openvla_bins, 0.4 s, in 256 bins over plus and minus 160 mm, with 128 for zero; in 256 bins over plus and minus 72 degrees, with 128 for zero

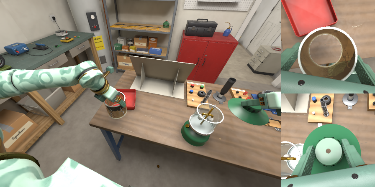R 436 39 420, 0 18 98, 100 0 0, 55. L -128 32 539, 21 45 87, 82 41 -41, 103. Base. Head 21 45. Camera 1452, 0 -71 -70

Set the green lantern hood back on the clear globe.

67 100 104 128 120 120 103 128 128 128 128 128 128 217 128 128 128 128 128
